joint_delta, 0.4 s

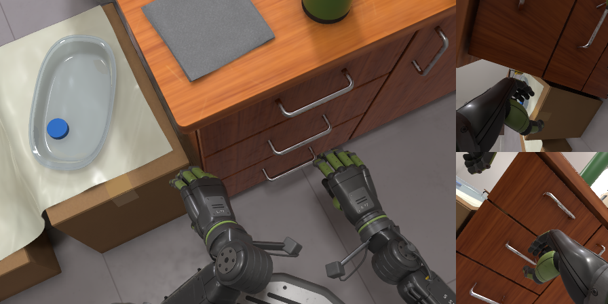R joints 18 27 -62 99 -30 -15 61, 437 47 460, 46 45 -77, 54 54 64, 30, tips 15 24 124, 21 69 125, 4 69 125, -12 70 121, -28 72 109. L joints -14 13 -31 142 128 106 -153, 282 253 538, -4 46 -89, -90 -41 -17, 57, tips 15 -11 124, 21 -83 125, 4 -83 125, -12 -83 122, -28 -85 109. Torso joints 104. Camera 107 124 1485, 29 11 -95, 33 -94 -1

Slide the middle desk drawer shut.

R498498503495497506500501t499499500i500501501m500500500r500500500l500500500 L500500501500501500500500t500500500i500500500m500500500r500500500
